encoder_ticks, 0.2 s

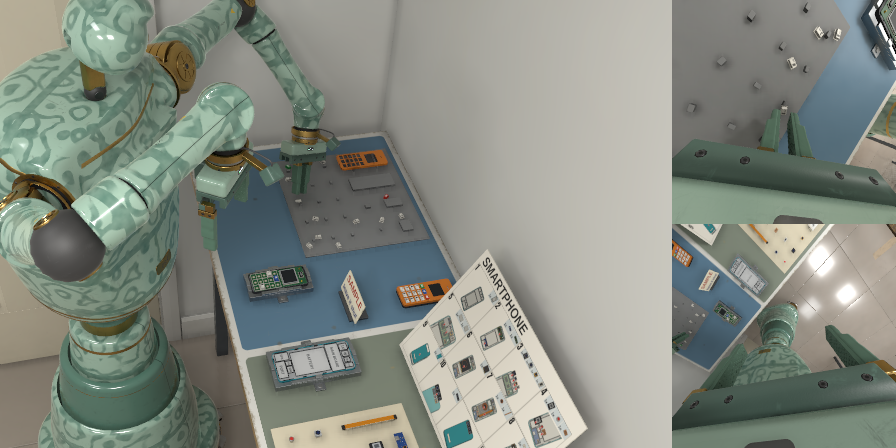R joints 138 36 -95 108 -92 123 -149, 347 -138 510, 0 0 -100, 0 -100 0, 110. L joints 27 91 -73 94 138 -45 -46, 268 476 40, 9 -42 -90, -54 -78 32, 12. Torso joints 392. Base. Camera 761 -1052 1465, -18 70 -69, 95 31 7
3619,2457,969,3275,996,3447,352,110,2359,3078,1212,3121,3624,1536,1520,12,392,0,0,2048

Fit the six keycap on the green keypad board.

3619,2457,969,3275,996,3447,352,110,2358,3059,1213,3114,3596,1537,1522,12,392,0,0,2048
